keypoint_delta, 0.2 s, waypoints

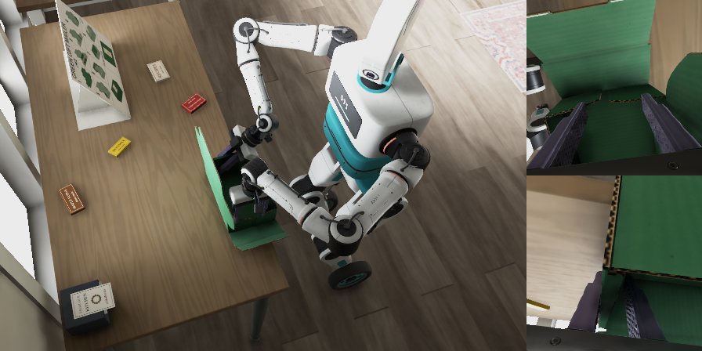R -79 1483 946, -65 71 -25, 35 -1 -94, 27. L 37 1426 740, -3 100 -1, -94 -3 -33, 76. Base. Camera 1514, 5 85 53, 100 -6 0

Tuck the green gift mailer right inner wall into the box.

R497507505504500497498501512 L500510500499501498508499501 B500500500
